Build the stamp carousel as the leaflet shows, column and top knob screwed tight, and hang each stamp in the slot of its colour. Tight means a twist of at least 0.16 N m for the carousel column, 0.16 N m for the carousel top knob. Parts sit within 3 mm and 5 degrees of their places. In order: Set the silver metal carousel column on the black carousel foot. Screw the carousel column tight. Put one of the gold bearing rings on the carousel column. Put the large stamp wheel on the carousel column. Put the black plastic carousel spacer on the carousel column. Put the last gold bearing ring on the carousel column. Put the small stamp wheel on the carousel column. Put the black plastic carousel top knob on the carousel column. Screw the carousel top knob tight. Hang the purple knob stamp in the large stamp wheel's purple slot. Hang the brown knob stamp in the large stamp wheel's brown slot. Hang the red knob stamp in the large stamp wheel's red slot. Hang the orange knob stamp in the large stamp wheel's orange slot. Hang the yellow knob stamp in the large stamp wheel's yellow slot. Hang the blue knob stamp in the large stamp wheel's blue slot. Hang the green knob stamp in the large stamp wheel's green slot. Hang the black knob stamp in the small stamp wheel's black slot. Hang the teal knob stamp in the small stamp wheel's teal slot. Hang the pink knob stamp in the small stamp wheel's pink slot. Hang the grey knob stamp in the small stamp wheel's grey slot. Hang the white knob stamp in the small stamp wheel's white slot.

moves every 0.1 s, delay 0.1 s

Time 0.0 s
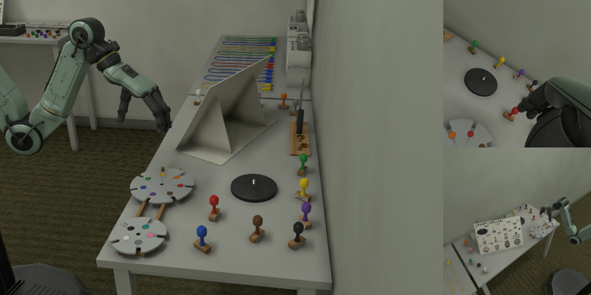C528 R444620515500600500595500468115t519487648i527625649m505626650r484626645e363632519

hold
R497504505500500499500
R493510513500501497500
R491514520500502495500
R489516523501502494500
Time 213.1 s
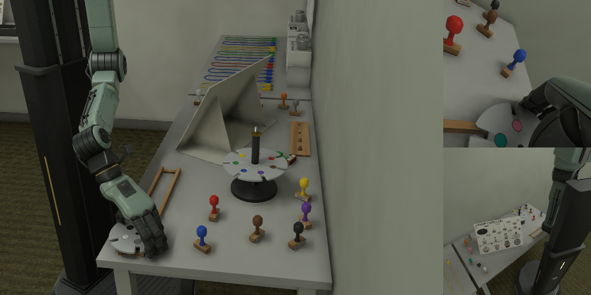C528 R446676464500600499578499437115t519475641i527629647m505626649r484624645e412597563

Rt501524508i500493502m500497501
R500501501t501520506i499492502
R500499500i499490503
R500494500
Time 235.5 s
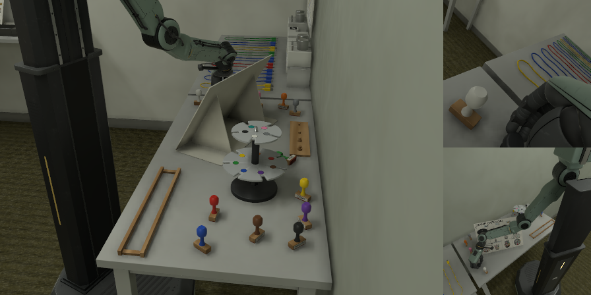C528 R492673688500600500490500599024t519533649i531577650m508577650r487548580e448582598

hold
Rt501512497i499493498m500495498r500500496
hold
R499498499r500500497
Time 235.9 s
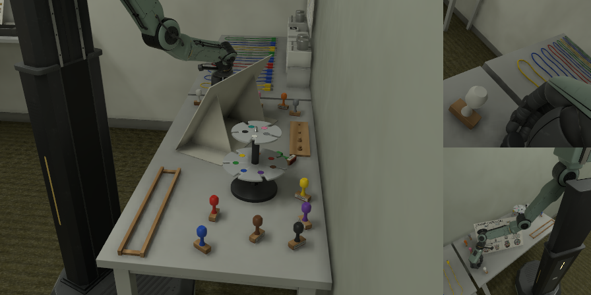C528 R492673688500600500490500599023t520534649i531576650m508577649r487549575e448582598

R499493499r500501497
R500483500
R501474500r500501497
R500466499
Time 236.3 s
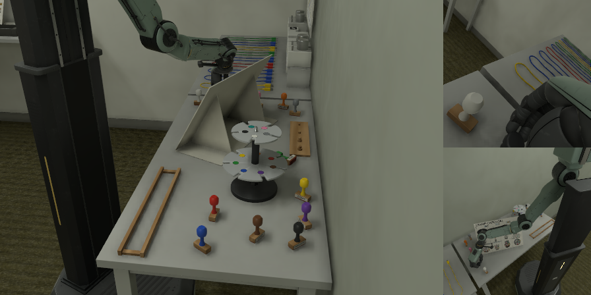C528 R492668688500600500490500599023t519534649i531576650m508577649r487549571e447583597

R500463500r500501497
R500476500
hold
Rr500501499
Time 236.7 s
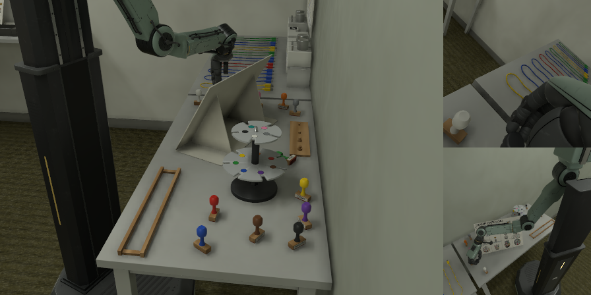C528 R492656687500600500490500599023t519534649i531576650m509577649r487550568e444586594

hold
R500498499
R500491496
R501484490500502500500
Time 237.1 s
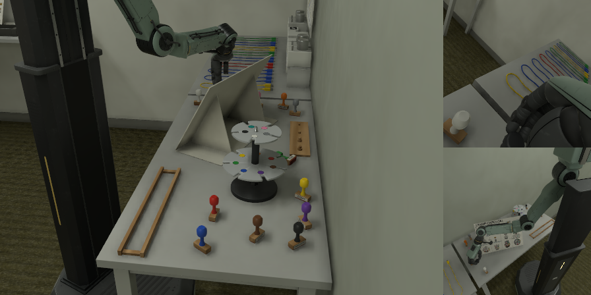C528 R492655687500600500490500599023t519534649i531576650m509577649r486551567e444586594

R504478477501504501500
R505474464502506502500
R507471454502507502500
R508470449502508502500
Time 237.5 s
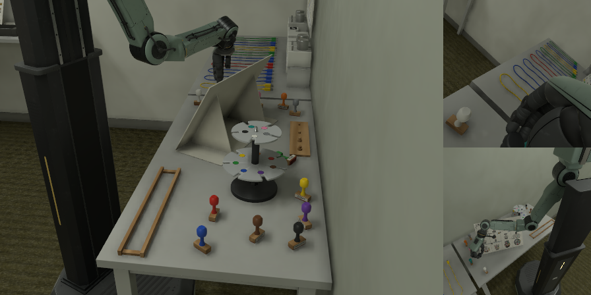C528 R494645676499600503497497600023t519534649i531576650m509577649r486551567e440590585

R508470447502508502500
R508471447502508501500
R508471448502508501500
R509470447501508502500
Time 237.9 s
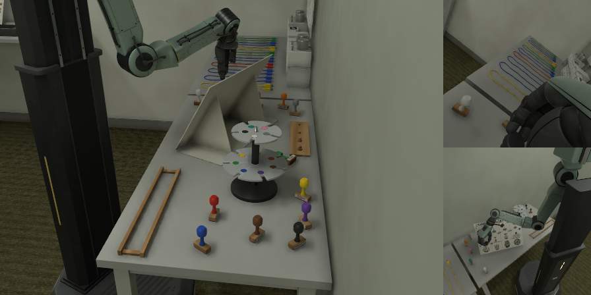C528 R498631653498600508509493599023t519534649i531576650m509577649r486551567e433594572

R509470447501508502500
R508470447502508502500
R508470447502508502500
R508470447501509501500
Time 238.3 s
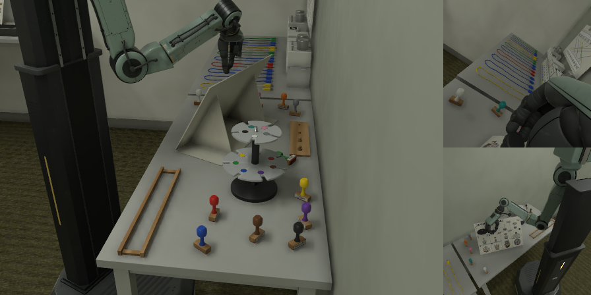C528 R502617630497599512522488597023t519534649i531576650m509577649r486551567e428596564

R508470447501509501500
R509471447501508501500
R509475446501508501500
R510481444500510501500
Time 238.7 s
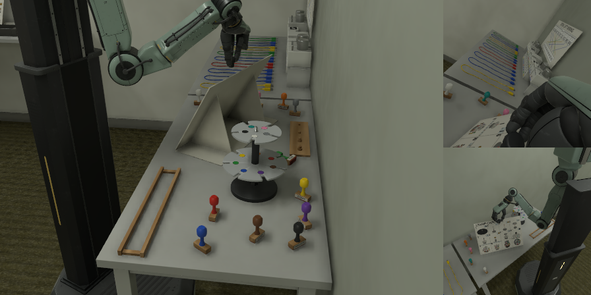C528 R506604606499599516535485593023t519534649i531576650m509577649r486551567e427596560

R510490442498511501500
R510498440497511501500
R510505440496511501500
R511510441495512501500
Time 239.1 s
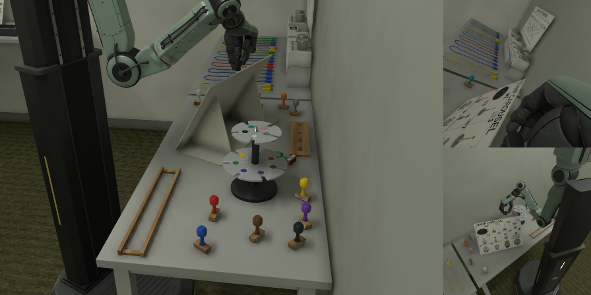C528 R510601581500599515550487586023t519534649i531576650m509577649r486551567e428596556

R511511441495512501500
R511511441495512501500
R511511441495512501500
R511511441495512501500
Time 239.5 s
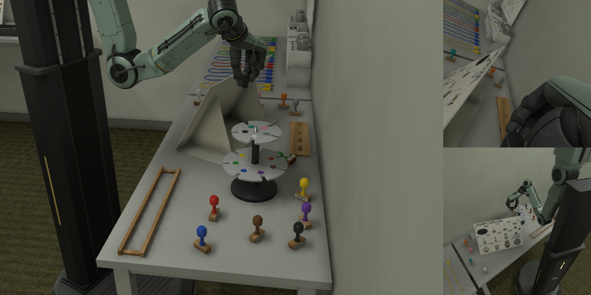C528 R515606555501600510565492576023t519534649i531576650m509577649r486551567e430596551

R510511441495512501500
R510511443495512502500
R509513452496510502500
R507514464497507501500
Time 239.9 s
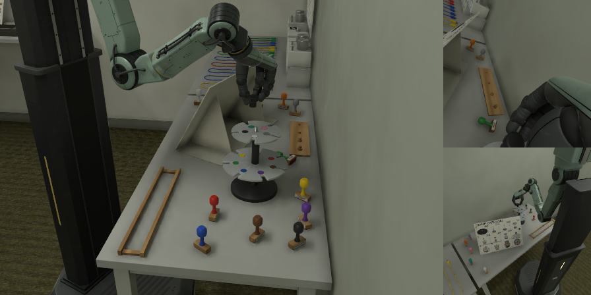C528 R519611530500600504577497563023t519534649i531576650m509577649r486551567e434594545

R504516478497505500500
R502514491
R501509498
hold
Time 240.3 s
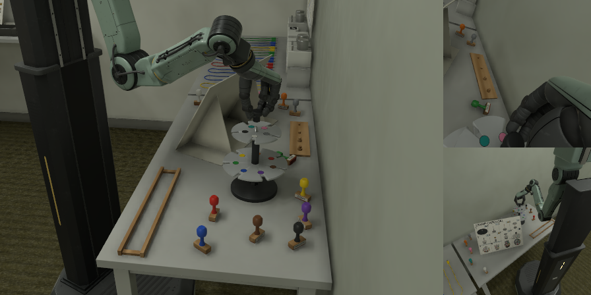C528 R521617522500600502581499559023t519534649i531576650m509577649r486551567e435594543

hold
hold
R500502499
R500504499500500499500
R500506500
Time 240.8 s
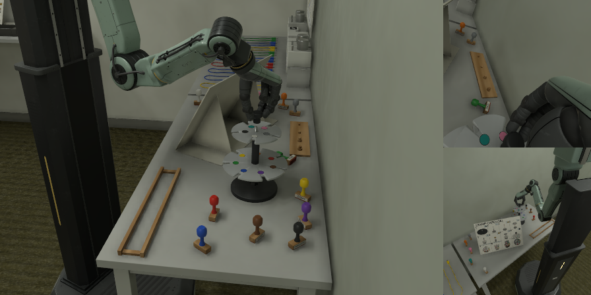C528 R521618521500600501581499559023t519534649i531576650m509577649r486551567e434594543

R500506500
R499505500
R499504500
R500503500
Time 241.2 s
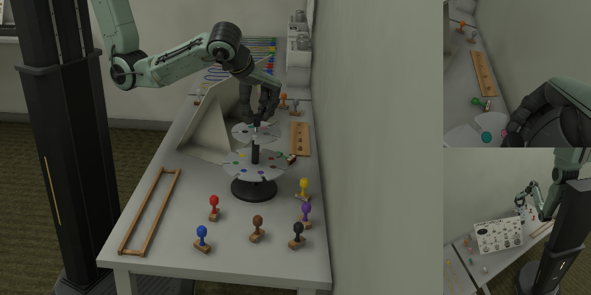C528 R521620521501600501581499559023t519534649i531576650m509577649r486551567e433594544

R500502500
R500502500
R500503500
Rt502512497m499495499
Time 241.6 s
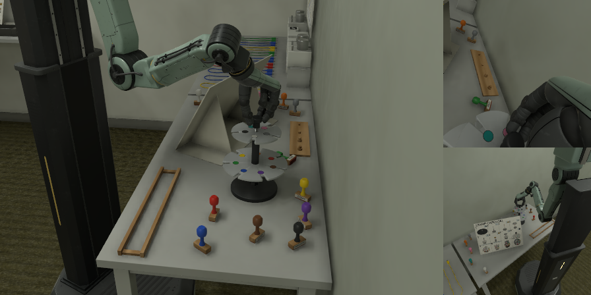C528 R521621521501600501581499559023t519534649i531576650m509577649r486551567e433594544

hold
hold
R500501500
R500503500500503500500
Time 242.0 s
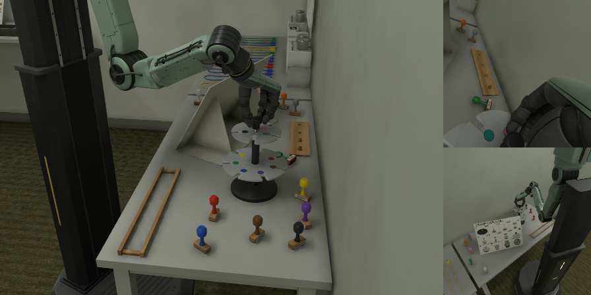C528 R521622521501600501581499559023t520534649i531576650m508576650r486551567e433595544

R500503501500518500500
R500501501500533500500
R500500500500538500500
R500500500499537500500
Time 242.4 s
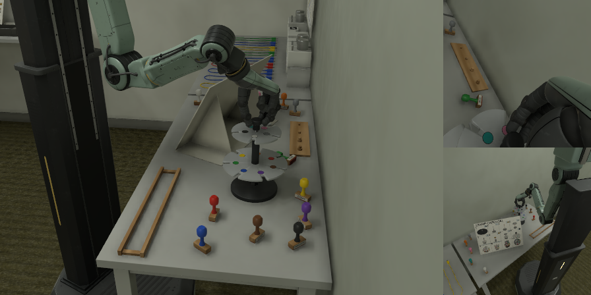C528 R521623521500600502593499536022t520534649i531577650m508576650r486551567e427596549

R500500500499535500500
R500500500500533499500
R500500500500532499500
R500500500499532500500
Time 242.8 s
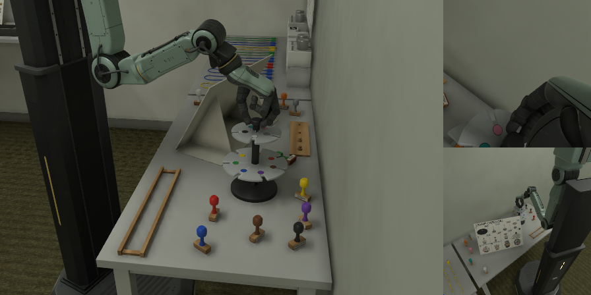C528 R521623522501600501599499483022t520534649i531576650m508576650r486551567e417597555

R501500500499532500500
R501500500499532500500
R501500500500532500500
R501500500500533500500
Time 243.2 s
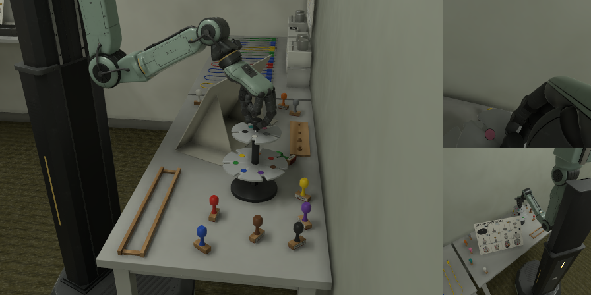C528 R521623522502600500579499439022t520534649i531576650m508576650r486551567e416597557

R501500500500534500500
R501500500500536501500
R501500500500539501500
R501500500500543501500
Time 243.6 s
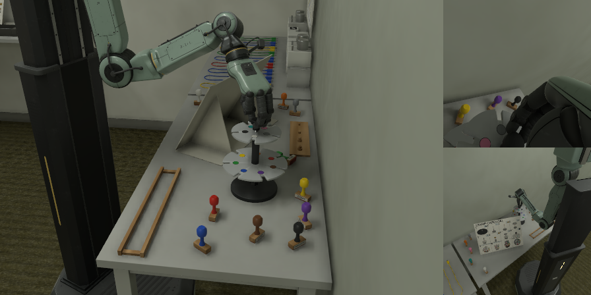C528 R521623522502600499537499407022t520534649i531576650m508576650r486551567e424597557

R501500500500533501500
R501500499500515501500
hold
hold
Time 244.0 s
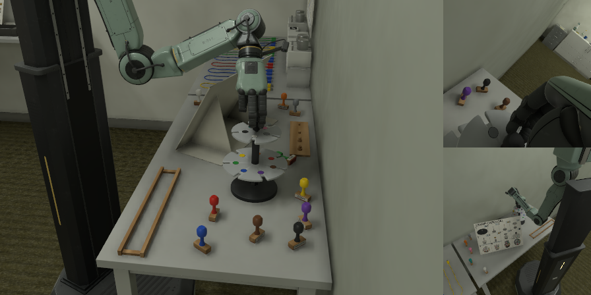C528 R521623522502600498493498400022t519534649i531576650m508576650r486551567e437595557

Rt501508498i499495499m500497499
Rt500502500i500499500m500499500
Rt499500500i500501500m500501500
Rt500499500
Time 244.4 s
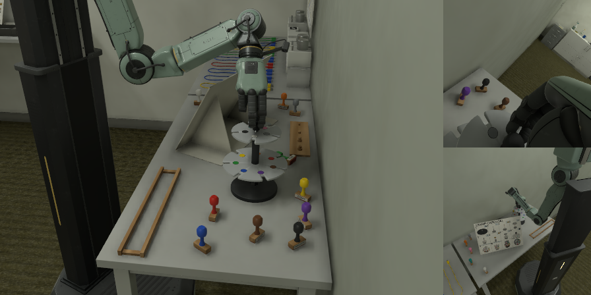C528 R521623522501600498493498400023t519533649i531576650m508576650r486551567e437595557

Ri500501500m500501500
Ri500502500m500502500
Rt501498500i500504500m500504500
Rt501496500i500506500m500506500r500498504
Rt501496500r500499506
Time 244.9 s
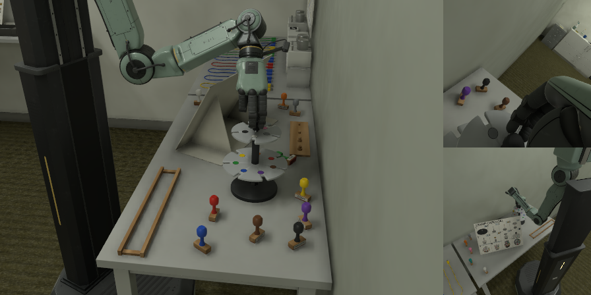C528 R521623522501600498493498400028t518531649i531579650m508579650r486551567e437594557

Rt500499500r500499508
R500500500501496500500t500501500r500499507
R500500500501479500500m501500500r500499506
R500500500500464500500r500499504
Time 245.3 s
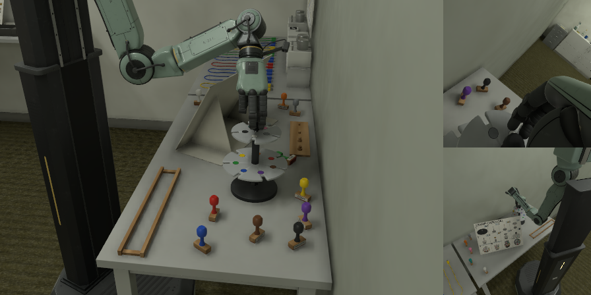C528 R521623522501600499495499400036t519528649i531583650m508583650r487549576e437595557

R498500500500460500500i499500500
R498500500500461499500
R499500500500462499500
R500500500500465499500
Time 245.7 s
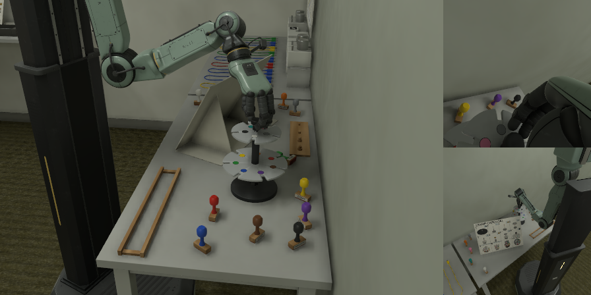C528 R521623522500600500550500413035t519529649i531583650m509583650r487548580e422597556

R500500499500468499500
R500500499500469499500
R499500500500468499500
R499500500500468500500
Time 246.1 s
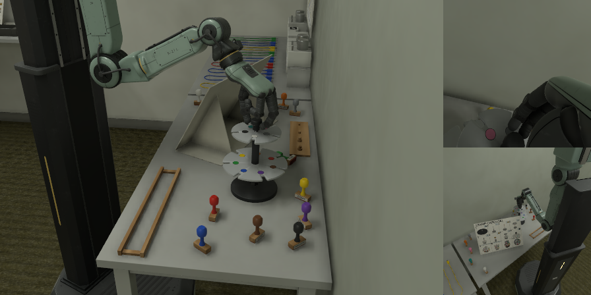C528 R521623522501600500586499449035t519529649i530583650m509583650r487548580e416597557

R500500499500469500500
R500500499500468500500
R500500499501467500500
R500500499501466500500
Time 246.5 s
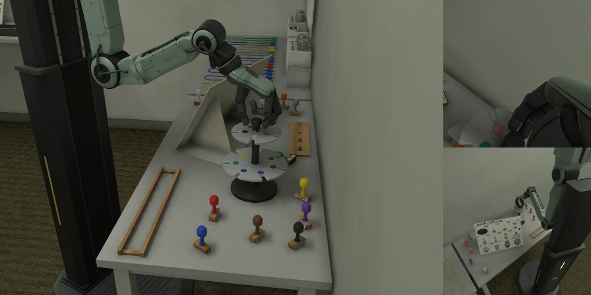C528 R521623522500600500600499495035t519529649i530583650m509583650r487548580e419597555

R500500499500463500500
R500500499500460501500
R500500499500458501500
R501500499501455501500
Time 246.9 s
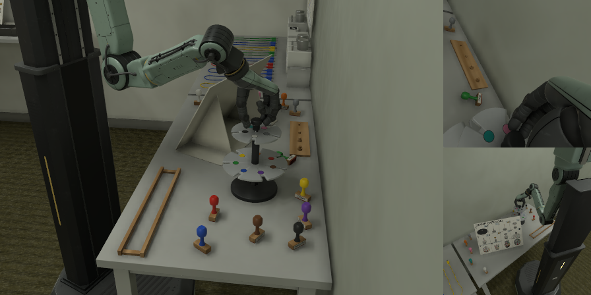C528 R521623521501600499587500550035t519529649i530583650m509583650r487548580e429596547

R501500498501460501500
R500499499501478501500
hold
R499499501
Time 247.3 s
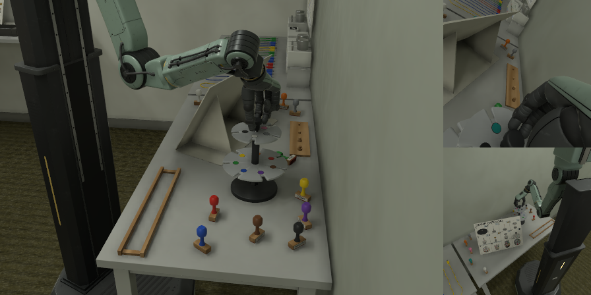C528 R521623521501600500551499586035t519529649i530583650m509583650r487548580e442591538

hold
R500500500t500504500i500497500m500497500
R500501501t500506500i500493500m500495500
R500500501499500500500t500506500i500494500m500495500
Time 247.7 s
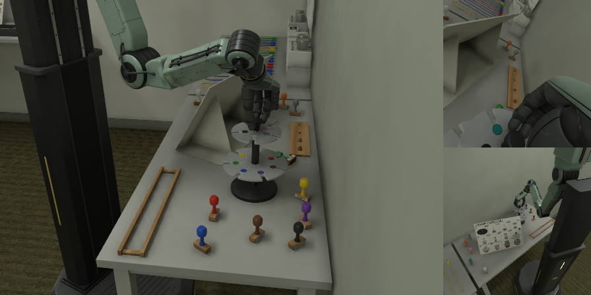C528 R521623521500600500549500587034t519530649i530583650m509583650r487548580e442591538

R499500501t500505500i500494500m500494500
Rt500502499i500498499m500499499
Rt501506498i500497499m499497499r500500498
R500500500500508501500t501511497i499495498m499496498r500500496
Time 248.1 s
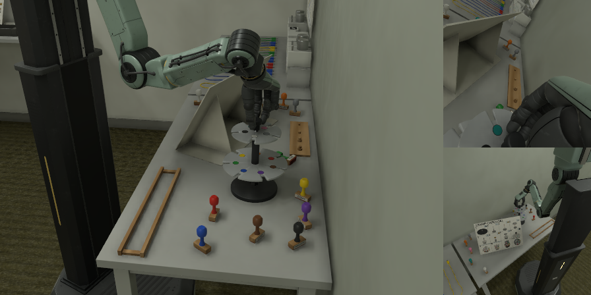C528 R521623522500600499549500587025t519533649i531578651m509578651r487548580e442591538

R499500500500527500500t501508498i499496499
R499500501500541500500r500500496
R499500501500544500500t501508498r500500497
R499500501499543499500t502509498i500495499r500500497
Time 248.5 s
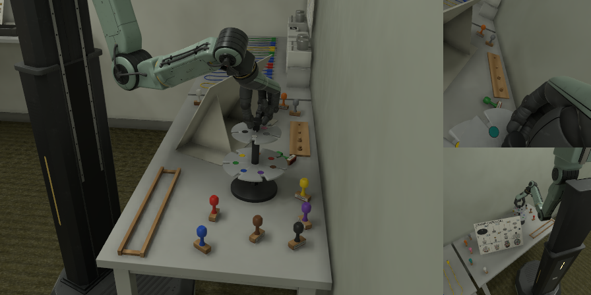C528 R520623522499600500577501564024t519535648i530578650m508578650r487549575e434594543

R499500501499540499500t502510497i500494498m500495498r500501497
R500500501499537499500r500501497
R500500501499535499500t502510498r500501497
R499499501499533500500r500501497
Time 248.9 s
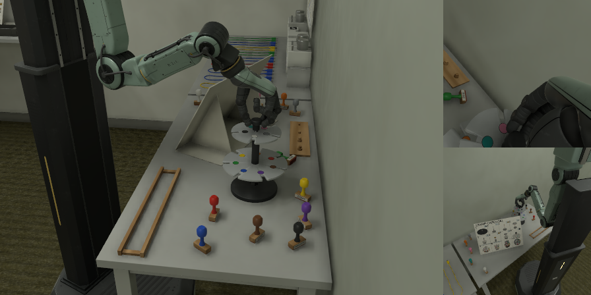C528 R520623522499600500600501508023t519535648i531577650m508578650r487549571e421597553

R500499501500532500500
R500500501500531500500
R500500501499532500500i498494499m500494498r500501499
R500500501499532500500
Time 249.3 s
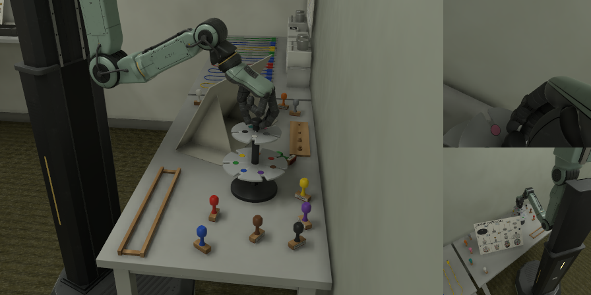C528 R520623522499600501592501460023t519536648i531578650m508579650r487550568e416597557

R500500501499532500500
R501500501499534500500
R501500501500536500500
R500500500500537500500
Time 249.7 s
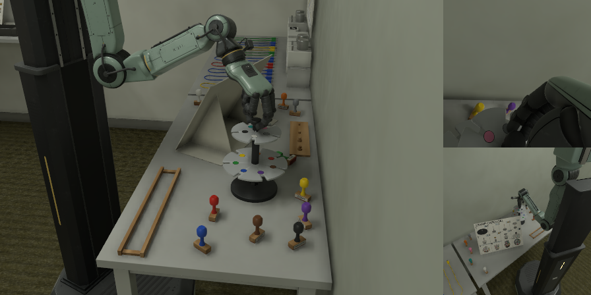C528 R521623522500600500561500421023t519536648i531578650m508579650r487551568e419597557

R501500500500539501500
R501500501500541501500
R501500501500531501500
R500500500500514501500
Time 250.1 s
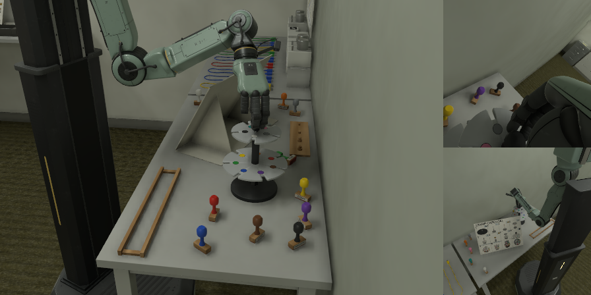C528 R521623522501600500505500400023t519536648i531578650m508579650r487551568e434595557

hold
Rt502508498i499495498m500495498
Rt502506499i499496499m500496499
Rt501503499i500498499m500498499
